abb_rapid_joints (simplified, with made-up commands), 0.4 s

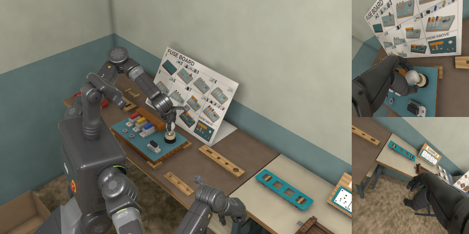R joints 123 103 -97 129 81 -75 27, 361 -417 171, 0 0 -100, 100 0 0, 28, tips 15 25 125, 24 68 125, 7 68 125, -10 41 66, -21 39 59. L joints 124 34 -114 121 79 -97 133, 445 178 139, 0 -1 -100, -63 -78 1, 48, tips 15 -15 124, 24 -78 125, 6 -79 126, -10 -40 66, -21 -39 59. Torso joints 222. Base. Camera -204 -1044 1272, 38 69 -62, 88 -48 1
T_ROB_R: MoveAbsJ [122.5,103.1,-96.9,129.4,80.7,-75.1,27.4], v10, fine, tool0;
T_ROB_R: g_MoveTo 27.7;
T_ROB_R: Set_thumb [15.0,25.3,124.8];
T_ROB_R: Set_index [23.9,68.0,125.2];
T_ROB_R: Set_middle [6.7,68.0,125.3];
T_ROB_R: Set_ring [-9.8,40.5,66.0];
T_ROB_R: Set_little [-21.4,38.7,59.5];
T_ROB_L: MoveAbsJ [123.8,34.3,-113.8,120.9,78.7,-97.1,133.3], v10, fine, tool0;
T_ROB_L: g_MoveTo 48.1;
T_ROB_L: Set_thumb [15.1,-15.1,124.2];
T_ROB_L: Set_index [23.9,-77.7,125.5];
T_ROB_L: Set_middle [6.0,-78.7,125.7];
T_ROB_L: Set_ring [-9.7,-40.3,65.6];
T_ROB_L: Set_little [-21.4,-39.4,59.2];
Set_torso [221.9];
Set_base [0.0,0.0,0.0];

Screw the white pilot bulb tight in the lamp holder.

T_ROB_R: MoveAbsJ [122.5,103.1,-96.9,129.4,80.7,-75.0,27.5], v10, fine, tool0;
T_ROB_R: g_MoveTo 28.2;
T_ROB_R: Set_thumb [15.2,25.4,124.8];
T_ROB_R: Set_index [23.7,68.4,125.8];
T_ROB_R: Set_middle [6.7,68.2,125.3];
T_ROB_R: Set_ring [-9.8,40.6,66.1];
T_ROB_R: Set_little [-21.2,38.6,59.5];
T_ROB_L: MoveAbsJ [125.2,42.5,-115.1,127.6,68.9,-85.3,111.0], v100, fine, tool0;
T_ROB_L: g_MoveTo 36.9;
T_ROB_L: Set_thumb [15.2,-21.9,124.2];
T_ROB_L: Set_index [23.9,-71.1,125.5];
T_ROB_L: Set_middle [5.9,-76.0,124.8];
T_ROB_L: Set_ring [-9.8,-40.2,64.8];
T_ROB_L: Set_little [-21.4,-39.5,59.1];
Set_base [0.0,0.2,0.0];
